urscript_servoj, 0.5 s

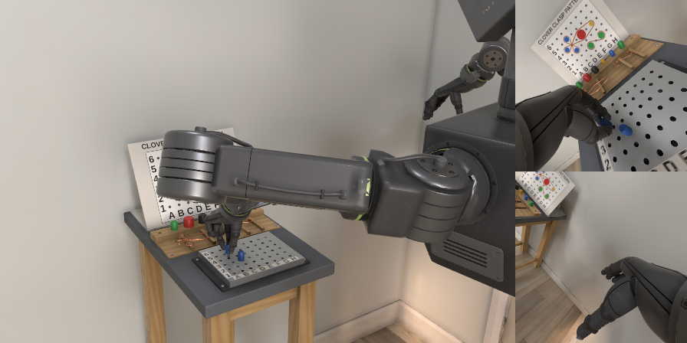R joints -60 78 87 125 85 -81 24, 388 -416 1033, 0 0 -100, 100 0 0, 81, tips 13 -10 103, 18 89 104, 3 90 105, -11 90 102, -24 88 86. L joints 104 50 -126 114 47 -47 76, 526 182 831, 0 0 -100, -98 17 0, 6, tips 12 -28 104, 20 -46 106, 5 -48 105, -8 -36 47, -18 -35 43. Torso joints 642. Base. Camera -249 802 1378, 69 -63 -35, -67 -74 1
servoj([-1.0426, 1.3634, 1.5138, 2.1850, 1.4917, -1.4162, 0.4126]) # right
rq_move(0) # right
set_thumb([0.013, -0.010, 0.103]) # right
set_index([0.018, 0.089, 0.104]) # right
set_middle([0.003, 0.090, 0.105]) # right
set_ring([-0.011, 0.090, 0.102]) # right
set_little([-0.024, 0.088, 0.086]) # right
servoj([1.8158, 0.8705, -2.1935, 1.9975, 0.8276, -0.8143, 1.3341]) # left
rq_move(234) # left
set_thumb([0.012, -0.028, 0.104]) # left
set_index([0.020, -0.046, 0.106]) # left
set_middle([0.005, -0.048, 0.105]) # left
set_ring([-0.008, -0.036, 0.047]) # left
set_little([-0.018, -0.035, 0.043]) # left
set_torso([0.642])
set_base([0.000, 0.000, 0.0000])

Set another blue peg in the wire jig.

servoj([1.7770, 0.8615, -2.1898, 1.9830, 0.7862, -0.8068, 1.3588]) # left
rq_move(255) # left
set_thumb([0.013, -0.036, 0.102]) # left
set_index([0.019, -0.040, 0.104]) # left
set_middle([0.005, -0.045, 0.104]) # left
